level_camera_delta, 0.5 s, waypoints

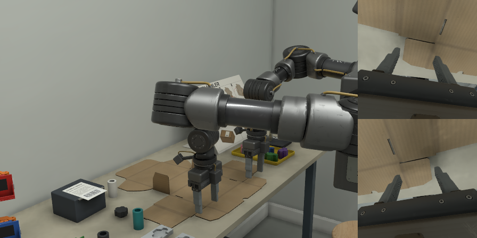R 248 570 1352, -4 100 -5, 62 6 78, 72. L 66 569 1120, 3 100 4, 62 -5 78, 73. Base. Camera 607, -1 27 96, 100 3 0

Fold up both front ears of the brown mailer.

R497523497 L501524503 B500500500
